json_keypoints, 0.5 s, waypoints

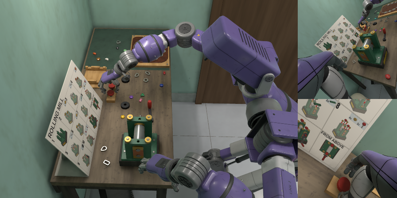R 703 -265 61, 0 0 -100, 100 0 0, 45, tips 15 17 124, 24 77 126, 6 77 125, -10 40 66. L 448 310 273, 0 0 -100, -77 64 0, 96, tips 15 12 123, 21 -106 124, 4 -106 125, -13 -107 122. Base. Camera 471 720 1095, 2 -67 -74, -100 -3 -1
{"right": {"points": [702.6, -264.8, 181.1, 670.4, -264.6, 61.0, 735.5, -264.6, 61.2], "thumb": [14.8, 16.7, 124.2], "index": [23.8, 76.6, 125.5], "middle": [6.0, 76.8, 125.4], "ring": [-10.0, 40.1, 65.7]}, "left": {"points": [448.2, 309.9, 392.5, 403.4, 346.8, 272.5, 492.7, 272.8, 272.5], "thumb": [15.0, 12.0, 123.1], "index": [21.1, -105.7, 124.2], "middle": [4.0, -106.2, 125.3], "ring": [-12.5, -106.9, 121.5]}, "base": [0.0, 0.0, 0.000]}

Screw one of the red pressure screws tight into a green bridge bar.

{"right": {"points": [702.6, -264.4, 171.5, 670.6, -264.2, 51.4, 735.7, -264.2, 51.6], "thumb": [15.3, 17.2, 124.9], "index": [23.8, 76.8, 125.5], "ring": [-10.1, 40.7, 65.3]}, "left": {"points": [448.0, 310.0, 392.3, 403.3, 346.9, 272.3, 492.6, 272.9, 272.3]}, "base": [-0.1, 0.0, 0.000]}
